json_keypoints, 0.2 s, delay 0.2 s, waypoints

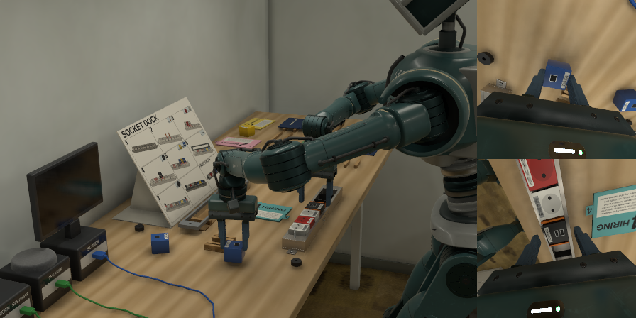R 353 -78 62, 0 0 -100, 100 -1 0, 66. L 468 232 52, -1 0 -100, 98 18 -1, 43. Base. Camera -93 1558 757, 36 -88 -32, -93 -37 -2
{"right": {"points": [353.6, -78.7, 182.4, 310.3, -77.6, 62.5, 396.4, -78.9, 62.3]}, "left": {"points": [468.9, 231.5, 171.7, 499.2, 237.7, 51.5, 437.1, 226.0, 51.8]}, "base": [0.0, 0.0, 0.000]}

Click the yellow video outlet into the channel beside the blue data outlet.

{"right": {"points": [369.4, -146.9, 214.8, 332.9, -139.5, 92.9, 415.1, -165.0, 97.2]}, "left": {"points": [464.0, 204.2, 223.5, 483.4, 222.3, 103.5, 442.6, 187.7, 103.6]}, "base": [-0.5, -0.1, 0.000]}
